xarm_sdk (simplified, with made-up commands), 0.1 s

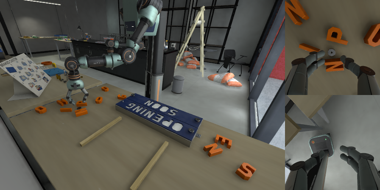R 240 -262 106, 0 0 -100, -17 -99 0, 38, tips 0 -28 145, 12 27 146, -12 27 146. L 569 260 61, 5 0 -100, -100 3 -5, 39, tips 0 29 146, 12 -27 147, -12 -27 147. Base. Camera 502 1051 479, -38 -80 -46, -91 42 3
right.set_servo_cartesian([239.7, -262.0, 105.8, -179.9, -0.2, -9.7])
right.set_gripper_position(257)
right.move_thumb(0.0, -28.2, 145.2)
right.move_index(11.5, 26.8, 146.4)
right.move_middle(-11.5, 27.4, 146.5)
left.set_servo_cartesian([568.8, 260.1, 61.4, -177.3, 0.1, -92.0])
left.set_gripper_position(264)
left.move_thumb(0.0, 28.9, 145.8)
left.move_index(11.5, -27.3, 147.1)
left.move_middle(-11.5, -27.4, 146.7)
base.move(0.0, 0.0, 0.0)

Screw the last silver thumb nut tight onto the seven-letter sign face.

right.set_servo_cartesian([239.6, -261.8, 105.9, -179.9, -0.3, -9.7])
right.move_index(11.5, 26.9, 146.3)
right.move_middle(-11.5, 27.8, 146.3)
left.set_servo_cartesian([572.5, 261.5, 47.4, -177.3, 0.1, -93.0])
left.set_gripper_position(208)
left.move_thumb(0.0, 22.9, 144.8)
left.move_index(11.5, -22.3, 146.1)
left.move_middle(-11.5, -23.4, 145.7)
base.move(0.1, 0.1, 0.0)
